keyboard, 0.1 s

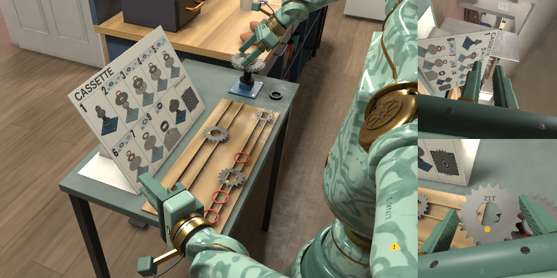R 119 572 1096, -66 75 -1, 0 1 100, 86. L -106 506 470, -62 1 79, 0 -100 1, 17. Base. Camera 734, 1 64 77, 100 -1 0

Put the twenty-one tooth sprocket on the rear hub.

R> d7 f1 w16 e2 x3
